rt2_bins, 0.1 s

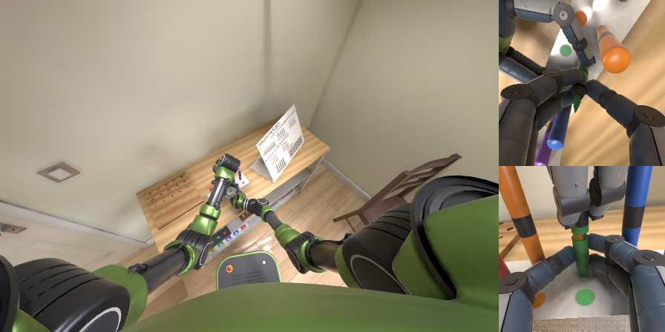R 542 48 65, 88 46 -11, 46 -89 0, 8, tips 0 -13 144, 12 12 146, -12 12 147. L 549 51 114, -1 -8 -100, 64 77 -7, 3, tips 0 12 145, 12 -9 146, -12 -9 146. Base. Camera 103 -11 939, 53 -8 -84, -15 -99 0

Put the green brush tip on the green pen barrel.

0 128 128 128 128 128 128 255 128 128 128 128 128 128 128 128 128 128 128 128 128 129 100 255 128 128 128 128 128 128 128 128 128 128 128 128
